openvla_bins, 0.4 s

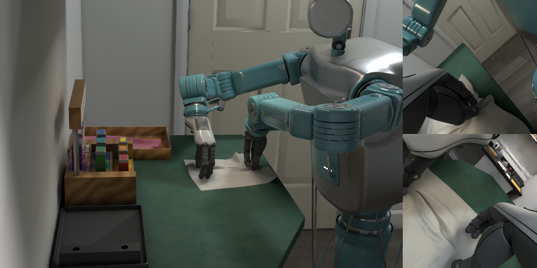R 2 92 1591, -10 94 31, 26 33 -91, 52, tips 15 13 124, 21 80 125, 4 80 125. L 142 87 1623, -4 95 32, 19 32 -93, 0, tips 16 -47 123, 21 -61 124, 4 -58 125. Base. Camera 1416, 4 -95 -32

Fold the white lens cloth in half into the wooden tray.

128 131 129 128 128 128 137 128 128 128 128 128 128 128 128 128 128 128 128 128 128 128 0 128 128 128 128 128 128 128 128 128 128 128 128
